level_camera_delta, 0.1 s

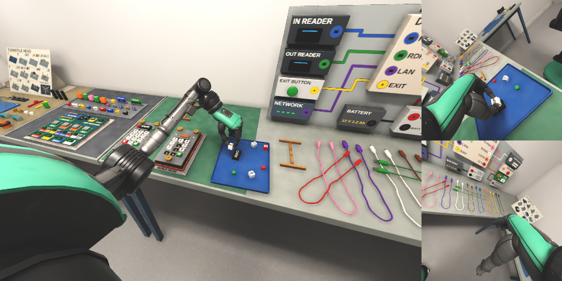R 478 143 -78, -1 100 0, 79 1 61, 96, tips 15 -12 123, 21 106 124, 4 106 125, -13 107 122, -28 104 102. L 63 419 482, 10 99 -5, -89 11 44, 4, tips 15 -33 124, 16 -59 125, 7 -44 65, -10 -41 57, -22 -41 52. Base. Camera 505, -2 64 77, 100 3 0

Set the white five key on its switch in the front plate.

R501500500 L465500508497462497496t501488496i502513496m500500498r500500499l500500499 B500500500
